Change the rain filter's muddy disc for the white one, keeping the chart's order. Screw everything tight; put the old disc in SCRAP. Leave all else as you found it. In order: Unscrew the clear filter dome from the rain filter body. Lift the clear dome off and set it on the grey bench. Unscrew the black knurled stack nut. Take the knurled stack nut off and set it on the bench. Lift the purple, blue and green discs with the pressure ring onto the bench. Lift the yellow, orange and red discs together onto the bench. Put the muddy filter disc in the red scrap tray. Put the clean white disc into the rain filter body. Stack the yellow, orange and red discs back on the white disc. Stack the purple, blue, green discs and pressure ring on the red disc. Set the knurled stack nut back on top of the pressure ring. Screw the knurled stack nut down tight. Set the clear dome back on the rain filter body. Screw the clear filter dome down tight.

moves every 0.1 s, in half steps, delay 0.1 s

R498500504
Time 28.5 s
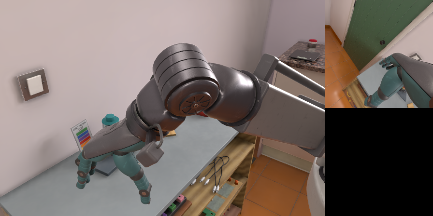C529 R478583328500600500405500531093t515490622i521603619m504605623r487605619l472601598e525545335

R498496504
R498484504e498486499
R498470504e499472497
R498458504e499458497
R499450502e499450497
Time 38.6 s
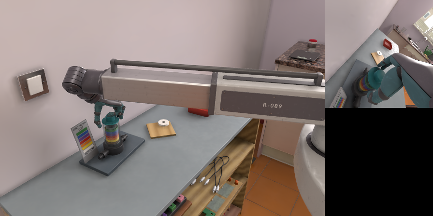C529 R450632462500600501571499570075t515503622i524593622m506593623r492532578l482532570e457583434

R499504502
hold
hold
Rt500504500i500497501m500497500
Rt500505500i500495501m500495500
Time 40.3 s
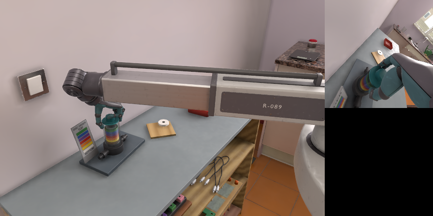C529 R450633462500600500571500570060t515512622i524589623m507586623r492531578l482532570e457584434

R501502503500494500500r500499496l502499496
R502504501500484500500t503529493m500483497r500499496l502500496
R500504500500472500500r500499496l501499496
R499504502498460499500t500529493r500499496l501499496
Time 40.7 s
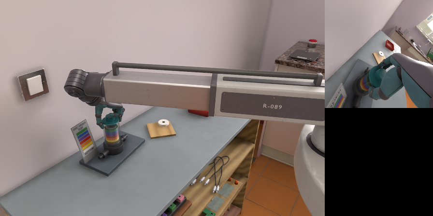C529 R450634462500600501566500575057t518513622i524587623m505584623r492530573l484531564e459584433

R499504502498450499500r500499496l500499496
R498504504500448500500t496529493i499486501r500499496
R498506504500454500500r500499496l500500498
R498506504500464500500t496529492r500499496l501501498
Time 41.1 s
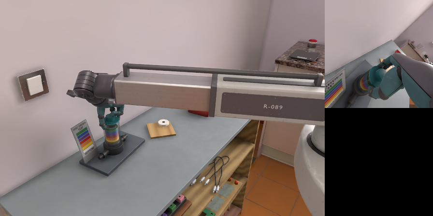C529 R450633462500600500538500592057t518513622i523587623m505584623r492529569l483530559e466584430

R499506502501474498500
hold
R500506500500496500500i499488500m501485497r500500497l500501499
hold
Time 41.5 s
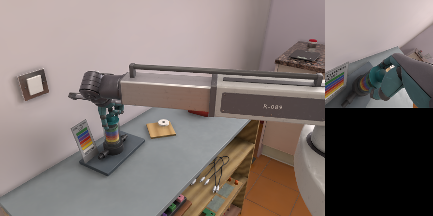C529 R450634462501600500524500597058t514513622i524586623m505584623r492528566l484531557e471584429

hold
R502502501500494500500t501526494i499490500m501486497r500501498
R502498501500484500500t500523495i498491500m501487498
R502498501500466500500t500522496i498492500m501488498
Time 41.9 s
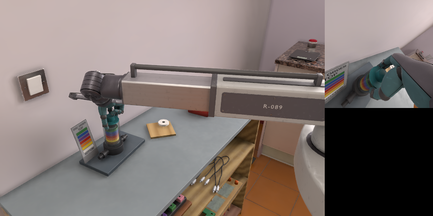C529 R450633462500600500521500598058t514513622i525586623m506584623r492528564l483531556e472584428

R502498501500444500500t500520496i498493500m500489498
R504500502498420499500
R501500503498402499500t501519497i499494501
R501498503500392500500t501518497
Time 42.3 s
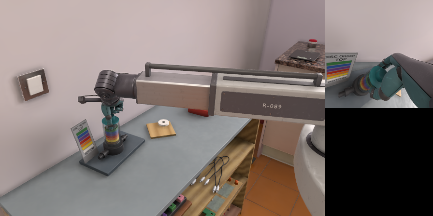C529 R450633461501600500476501597058t514513622i524586623m506585623r492529564l483531556e482584429

R501500503500392500500m501489499
R501500503499392502500m501490499
R501500503497392501500
R501502503497392501500t501518497i499494500
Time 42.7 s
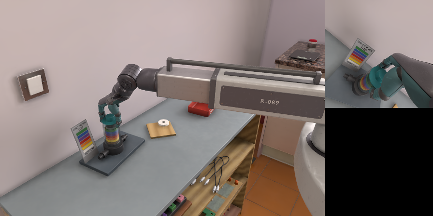C529 R450633462501600500415501553059t514512622i524587623m506585623r492529564l483531556e498583439

R501502503497392501500
R501502503498392499500
R499502502498390499500
R499502502496390498500
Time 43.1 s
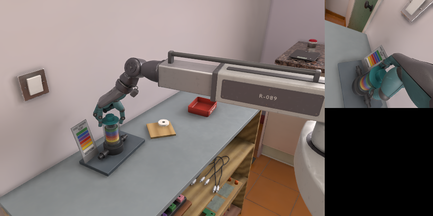C529 R450633462501600502402501478059t515512622i524587623m506584623r492529564l483531556e500583457

R499502502496390498500
R497502501496390498500
R497502501496398498500t501514498i499496500m500493499
R497502501497422496500t500505500i500499500m500498500
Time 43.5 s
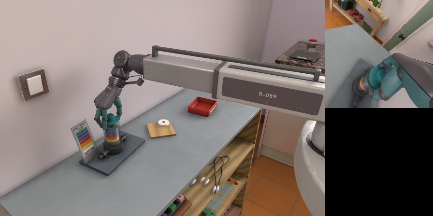C529 R450633462499600501446501416059t515511622i524586623m506584623r492529564l483531556e487583473

R498504499497454496500t499500500i500501500m500501500r500500501
Rt499500500i500501500r500500501
R500502500t499500500i500501500m500502500r500500499
R500494500500510500500t499500500i500501500m500502500r500500499
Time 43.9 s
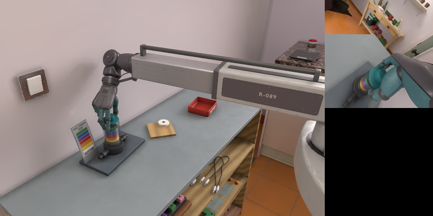C529 R450633462500600500472500404062t516509622i524588623m506585623r492529565l483531556e477584477

R499486502500520500500t499498500i500503500m500504500
R500480500500528500500
R500478500500534500500t500498500
R500478500500538500500m500502500r500500502l500500502
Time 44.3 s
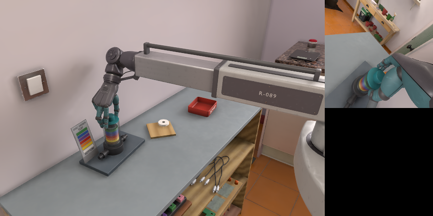C529 R450630462500600500457500410067t515507622i524590623m506589623r493529565l483531556e480581476

R499480502500542500500t500503500i500499500m500498500r499503513l499501515
R499488502500564500500t500507500i500495500m500494500l499501514
R501496503502588501500t500510500i500492500m500491500
R502500501502600501500t500509500i500490500m500489500
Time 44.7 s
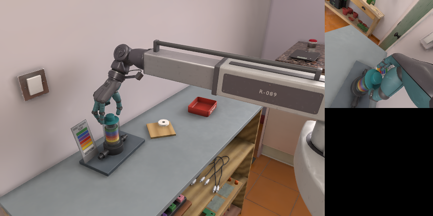C529 R450627462501600500426501433060t515511622i524587623m506586623r492531577l482532569e488578472

R500500500501602503500m500495500
R500500500501602503500t500504500i500493500m500495500
R500500500502602501500t500495500i500498500m500499500
R499498497504602502500t501501499i499495500m500495499r500499497l500500499
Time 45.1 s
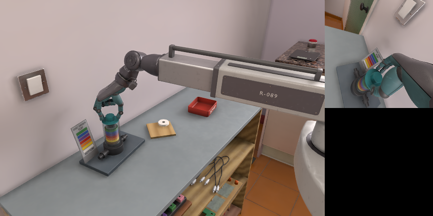C529 R450627462501600499400501501044t515519622i524577623m506577623r492532578l482532570e500578457

R498500499504602502500t500497499i500498500m500499500r500499500l500500501
R498500499502602501500t500503500
R497500501503602499500t500501500m500499500
R497500501503602499500t501509499i500496500m500496499r500500497l501500498
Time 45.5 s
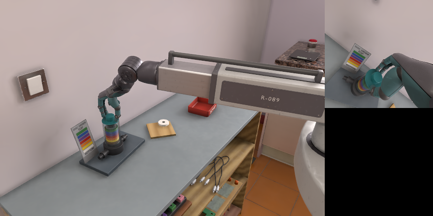C529 R450627462500600499427501568043t515517622i524575623m506575623r492531578l482532570e498578440

R499500502503604499500t500499500i500501500m500501500r500500499l500501500
R499502502503604499500t500501500i499500500m500501500
R499502502503604499500t499498501i500502500m500502501l500500502
R499502502501604498500
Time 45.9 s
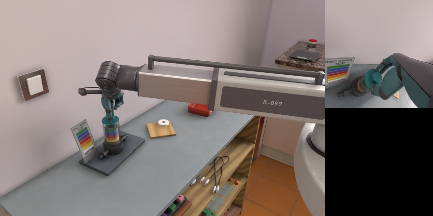C529 R450627462499600499492500600040t515520622i523575623m506575622r492531578l482533570e484578430

R499500502501600498500t500501500i500499500m500499500
R499500502502586496500t500505500i500496500m500496500
R499500502500570496500t500506500m500495500
R499500502499550497500t500505500i500496500m500495500
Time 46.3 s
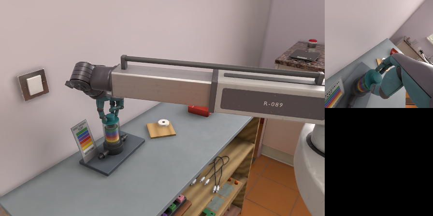C529 R450627462499600501555500584036t515522622i524572623m506573623r492531578l482532570e465578430

R499500502499532497500t500505500i500496500m500495500
R500502500499512497500t500505500i500496500m500495500
R500502500498492499500t500500499i500496500m500499500
R500500500498464499500t501505499i500499500m500498499
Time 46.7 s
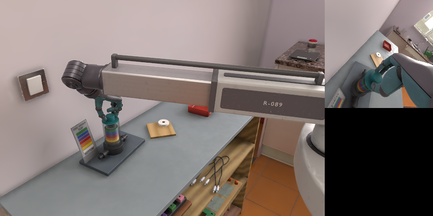C529 R450627462500600501569499572028t515526623i524569623m506569623r492531578l482532570e458578434

R499500502498440499500t501512497i499495499m500494498r500499497l501500497
R499500502500414500500t501519494i499492498m500491497r500499496l502499496
R502500501500398500500i499491498m500490497r500499496
R502500501500388500500t501518494i499491498m500489496r500499496l502499496
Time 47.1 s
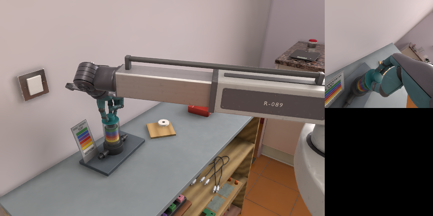C529 R450627462501600500528500596026t515527622i524568623m506568623r492530575l483531567e468578430

R501500503500386500500i499490498r500499496l501499496
R499500502500384500500r500499496l501499496
R499502502497386501500r500499496l501499496
R500502500497388501500r500499496l501500497
